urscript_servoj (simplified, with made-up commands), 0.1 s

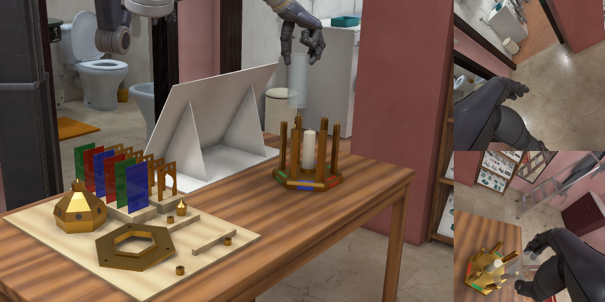R joints 47 73 -83 85 59 -60 22, 596 -192 323, 0 -1 -100, 95 30 0, 43, tips 16 17 124, 24 75 126, 6 74 126, -10 42 56, -22 42 51. L joints 79 20 -11 119 9 -101 -4, 244 549 331, 0 0 -100, -50 -86 0, 96, tips 15 12 123, 21 -106 124, 4 -106 125, -13 -107 122, -28 -104 102. Torso joints 771. Base. Camera 336 -1516 553, 6 94 -33, 100 -6 1
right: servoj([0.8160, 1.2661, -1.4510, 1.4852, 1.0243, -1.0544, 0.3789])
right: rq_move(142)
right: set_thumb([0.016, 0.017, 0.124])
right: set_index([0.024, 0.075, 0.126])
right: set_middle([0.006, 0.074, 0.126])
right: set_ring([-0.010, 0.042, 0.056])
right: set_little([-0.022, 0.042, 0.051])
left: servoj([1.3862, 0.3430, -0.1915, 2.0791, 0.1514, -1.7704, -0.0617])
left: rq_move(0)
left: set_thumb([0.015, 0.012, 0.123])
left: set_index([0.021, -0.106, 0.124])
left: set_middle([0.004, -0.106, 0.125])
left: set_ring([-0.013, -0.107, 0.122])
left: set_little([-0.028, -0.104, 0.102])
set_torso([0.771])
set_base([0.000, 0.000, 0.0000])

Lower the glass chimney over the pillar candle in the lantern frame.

right: servoj([0.6791, 1.2595, -1.4470, 1.3350, 0.9782, -1.0107, 0.4241])
right: rq_move(181)
right: set_thumb([0.017, 0.035, 0.121])
right: set_index([0.023, 0.065, 0.124])
right: set_middle([0.006, 0.065, 0.123])
right: set_ring([-0.010, 0.042, 0.057])
right: set_little([-0.021, 0.042, 0.051])
left: servoj([1.3873, 0.3436, -0.1906, 2.0823, 0.1531, -1.7738, -0.0622])
set_base([0.000, 0.000, 0.0007])
